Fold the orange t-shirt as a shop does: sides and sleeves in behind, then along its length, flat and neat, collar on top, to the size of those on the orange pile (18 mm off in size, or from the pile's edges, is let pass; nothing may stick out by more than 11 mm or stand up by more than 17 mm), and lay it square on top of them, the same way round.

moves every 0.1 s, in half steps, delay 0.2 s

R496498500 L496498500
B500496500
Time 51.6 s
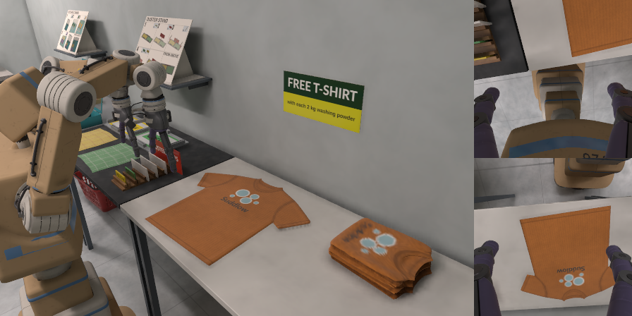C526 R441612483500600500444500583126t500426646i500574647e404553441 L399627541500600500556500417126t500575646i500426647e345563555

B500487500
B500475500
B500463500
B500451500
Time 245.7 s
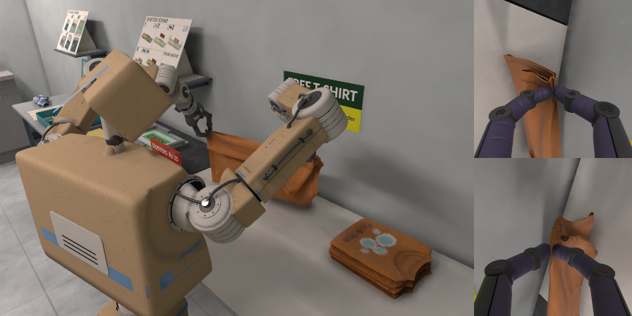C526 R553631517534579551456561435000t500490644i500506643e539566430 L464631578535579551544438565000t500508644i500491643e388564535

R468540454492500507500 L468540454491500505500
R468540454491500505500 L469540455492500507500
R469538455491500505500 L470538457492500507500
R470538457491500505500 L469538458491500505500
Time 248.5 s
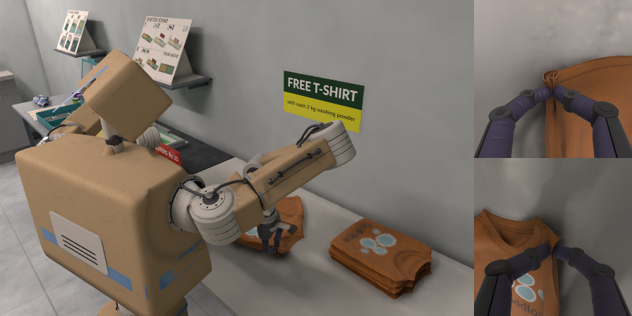C526 R519683467517595525446530421000t500491644i500506643e546584433 L430683528518595525554469579000t500507644i500491644e392583543

R485512479498500501500 L485512479497500502500
R486510480497500502500 L486510480
R486508480 L487508482
R487506482 L487506482
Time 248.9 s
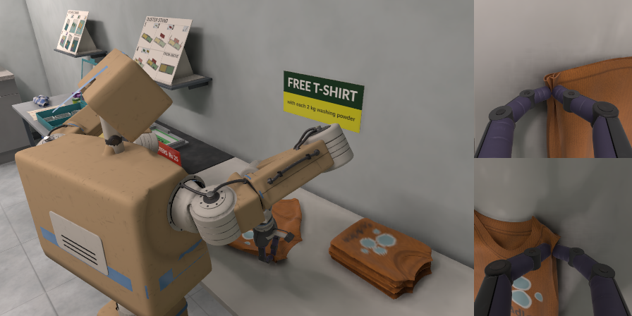C526 R516687463516596524446529421000t500491644i500506643e546587435 L427687523517596523554472579000t500507644i500491644e395586543

R488504484 L488504484499500503500
R491502489 L491502489
hold
Li500533479
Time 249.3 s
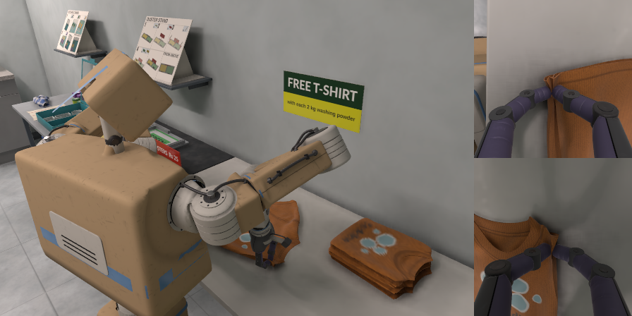C526 R514688459516596523446528421000t500491644i500506643e545589437 L425688520516596523554472579000t500507644i500491644e398587542

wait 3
L500498500
R498496501
hold
hold
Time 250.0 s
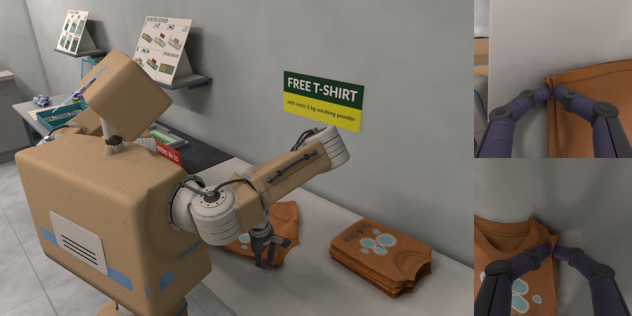C526 R514688459516596523446528421000t500491644i500506643e545589438 L425688520515596523554473579000t500507644i500491644e398588542

R499498498
hold
R498498497498500501500t500520489i500473483 Lt500481489i500529483
R495498496t500504497i500492495 L497496495498500501500t500497497i500511494
R494496494497500502500t500485501i500515502 L496496493t500517502i500488502
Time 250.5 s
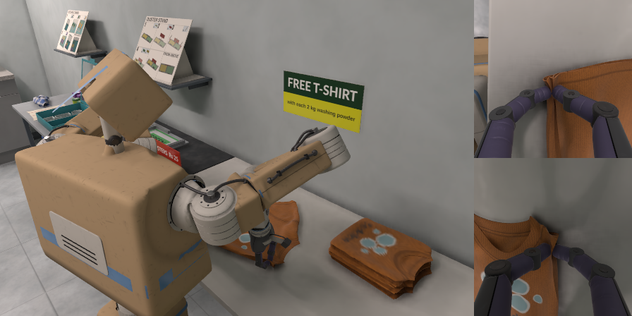C526 R514688460516596523446528420000t500491644i500506643e545589438 L425689520515596523554473579000t500507644i500491644e398588542

R493496492497500502500t500479502i500524503 L495496491497500502500t500524502i500479502
R495496491497500502500t500477503i500528504 L495496491497500502500t500525502i500474503
R494496494497500502500t500488501i500517502 L495496491497500502500t500513501i500484502
R494494494497500502500t500497500i500506501 L494496494497500502500t500503500i500494501
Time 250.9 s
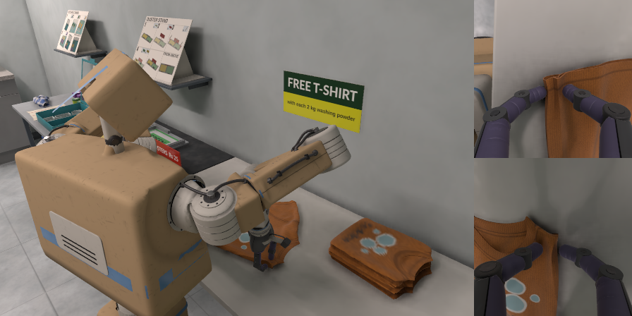C526 R513688458514597521446525420028t500475645i500520645e545589437 L424688519514597521555475580028t500524646i500480645e398587542

R494494494497500502500t500501500 L494496494497500502500
R496494493497500502500 L496494493497500502500
R497494495497500502500 L497494495497500502500
R497492495 L497492495497500502500
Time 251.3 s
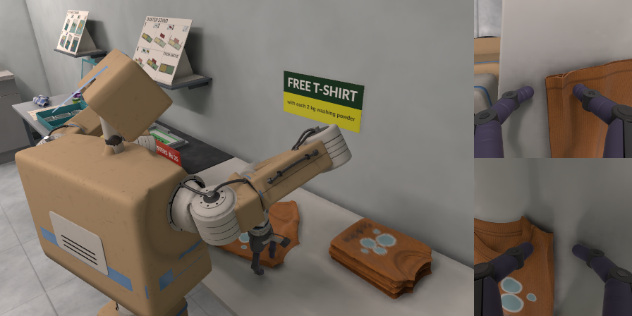C526 R512688457513598518445522419046t500469646i500531647e545588437 L424688518513597519555477580046t500532646i500469647e397587542

R496492498498500501500 L495492496497500502500
R496488498497500502500 L498488497
R496484498 L498484497498500501500
R498478497498500501500 L498478497497500502500
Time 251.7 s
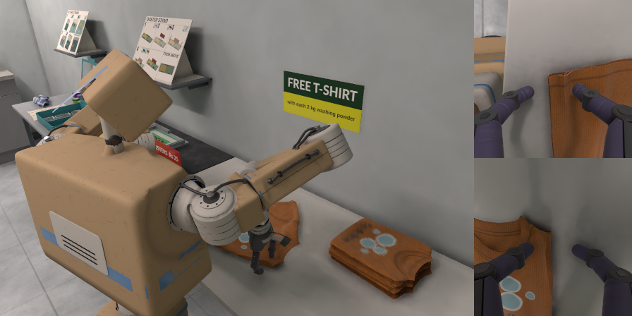C526 R512687457511598516445520419045t500469646i500531647e546587436 L423687517512598516555480581046t500531646i500469647e395586543

R498476497497500502500 L496476498
R497472499 L499474498498500501500
R499472503498500504500 L501472502497500502500
R504470507498500504500e503476477 L505470509
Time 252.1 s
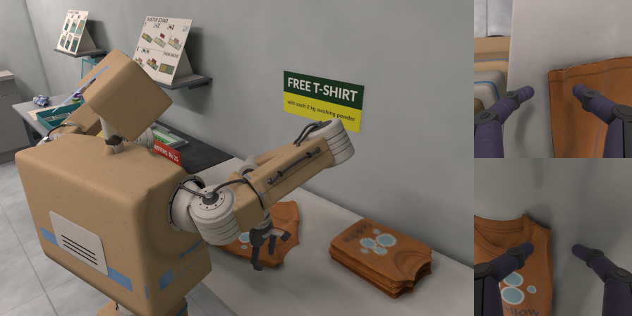C526 R512682456510598514445517418045t500469646i500531647e546584434 L423683517511598515556482581046t500531646i500469647e393582542

R512468516498500504500e505474472 L512468516497500502500
R517466525498500504500 L516466523496500500500
R520466530498500504500 L520464530494500501500
R523464535498500504500 L523466535e474480499
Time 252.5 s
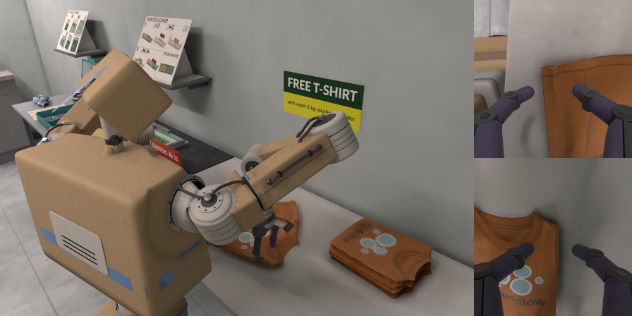C526 R514677459508599513444515418045t500469646i500531647e546578429 L425677519509599512556485582046t500531646i500469647e389578542

R525468539498500504500 L525470539496500500500e482484497
R527476538499500505500 L525474539496500500500
R527480538498500504500 L525480539496500500500
R525484539498500504500 L525486539496500500500
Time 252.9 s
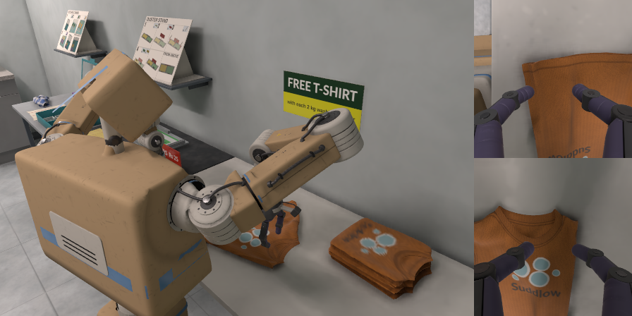C526 R519670466505599511444511418045t500469646i500531647e547575425 L430670527509599508556488582046t500531646i500469647e383574542

R525488539498500504500 L524488537496500500500
R524490537498500504500 L522490538497500502500
R525492539497500502500 L525490539497500502500
R523492540497500502500 L526492540497500502500
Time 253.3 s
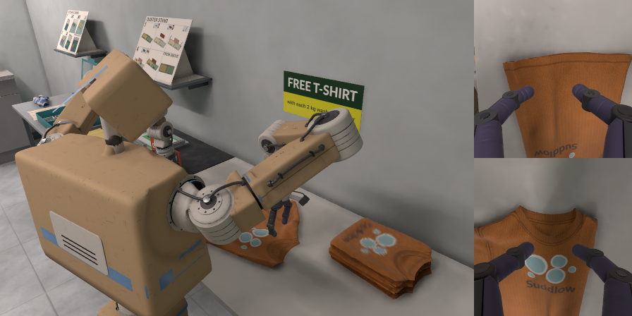C526 R524668475501600508444507418045t500469646i500531647e547575425 L435668535508600504556492582046t500531646i500469647e382574542

R524492541498500504500 L524492541496500500500
R525492543499500503500 L523494544496500500500
R525494543499500503500 L525494543497500502500
R525496543497500502500 L525494543497500502500
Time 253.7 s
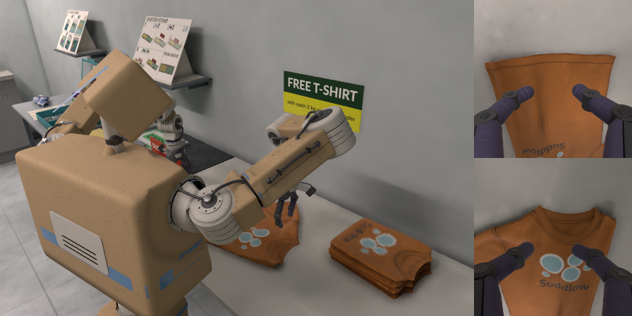C526 R530666484498600505444503417045t500469646i500531647e545576430 L441667544506600501556496583046t500531646i500469647e385575542

R527496542497500502500 L525496543497500502500
R519496533 L519498533
R508496514500500500500 L509496516
R501496502
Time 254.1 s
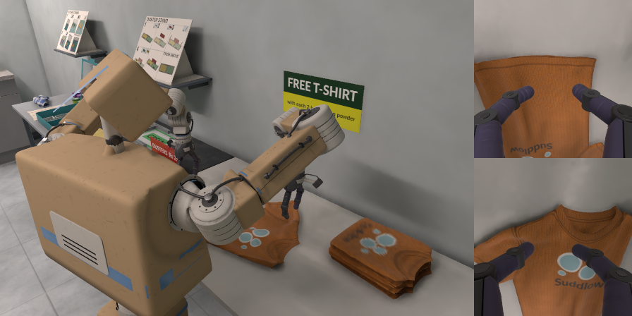C526 R535666493496600503444500417045t500469646i500531647e541577438 L446666553504600497556500583046t500531646i500469647e392577540

L498496497
hold
hold
R496510500500498500500 L499510498
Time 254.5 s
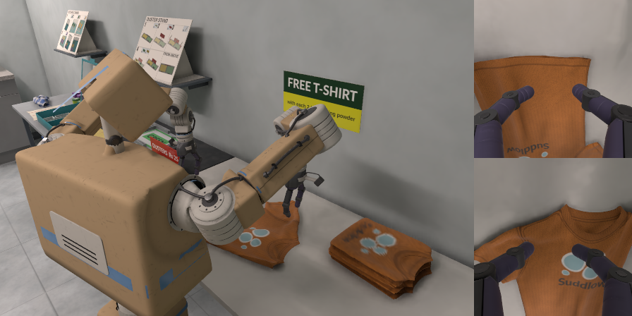C526 R536666494496600503444500417045t500469646i500531647e539578440 L447666555504600497556500583046t500531646i500469647e394577540

R493522504500496500500 L500522496
R492528507500494500500e490514519 L501530495
R492532507500492500500 L501532495
R491534505500492500500 L501534495
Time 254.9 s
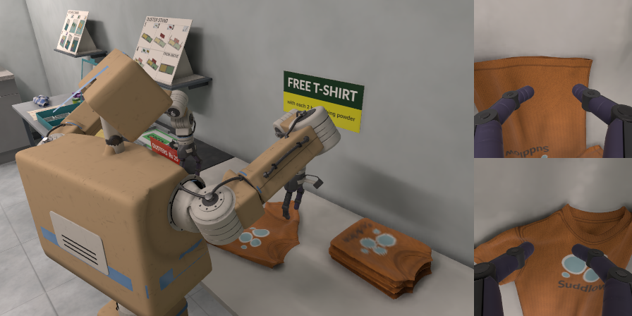C526 R536669495496600502445500416045t500469646i500531647e539579441 L448669554504600497556500583046t500531646i500469647e395578540

R493536504502494499500 L501538495
R493536504502494499500 L501536495
R495536503 L500534496
R497534502500498500500 L500534496
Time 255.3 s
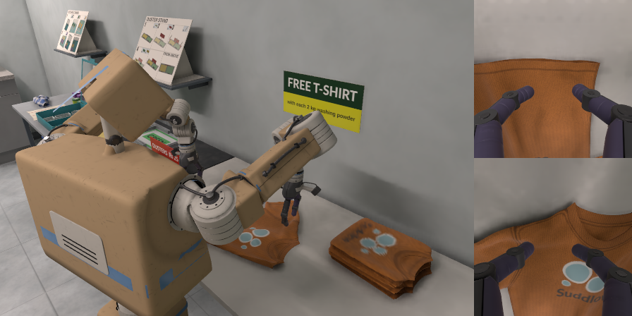C526 R534677497496600502450500413045t500469646i500531647e538583444 L448677554504600497556500583046t500531646i500469647e396583541

R497532499 L499532498
R498528497 L497530499e512516497
R498526497 L496526498e511516498
R499520498e501526506 L498520497
